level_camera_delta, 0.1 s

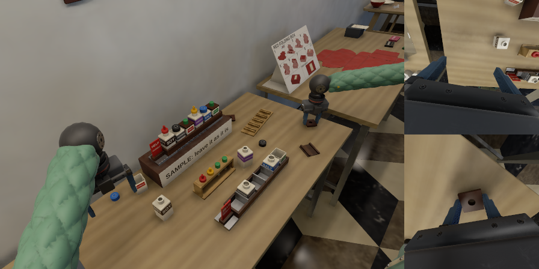R 474 789 988, 0 100 0, 100 0 1, 48. L -291 541 400, 0 100 0, 79 0 61, 110. Camera 807, -6 64 77, 100 9 0

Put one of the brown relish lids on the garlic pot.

R500495500500500500491 L500500500500500500500
